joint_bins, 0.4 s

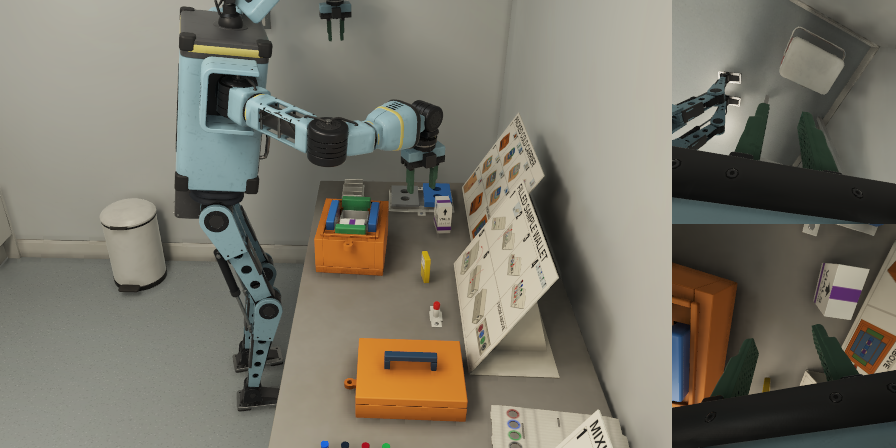R joints 90 59 -83 89 -95 88 108, 487 -394 163, 0 1 -100, 98 21 0, 57. L joints -17 120 32 97 116 -88 108, 413 443 356, 1 0 -100, 100 -6 1, 32. Torso joints 509. Base. Camera -41 -1970 1036, 15 84 -51, 98 -19 -2

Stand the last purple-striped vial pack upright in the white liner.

125 84 129 63 122 123 171 133 128 128 128 129 128 128 128 73 128 128 128 128
